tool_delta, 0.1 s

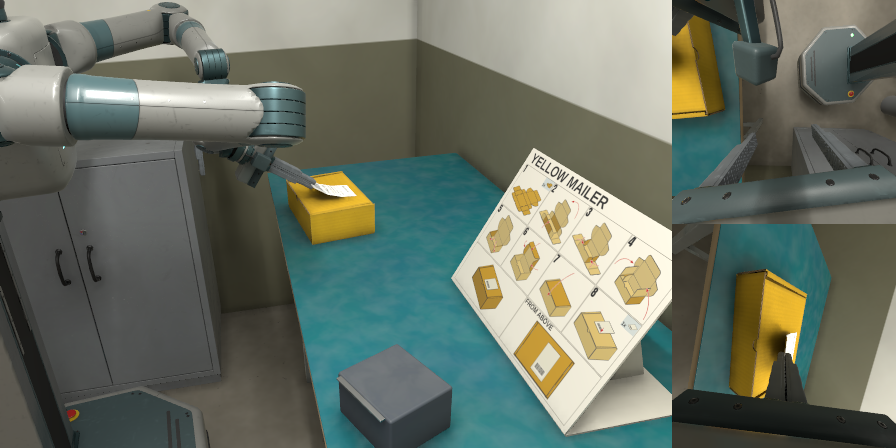R -88 495 1256, 78 57 25, 54 -82 18, 0. L -314 488 1374, -2 100 -1, -93 -3 -36, 100. Base. Camera 612, -2 44 90, 100 5 0

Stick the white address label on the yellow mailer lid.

R500485504500500500499 L500500500 B500500500
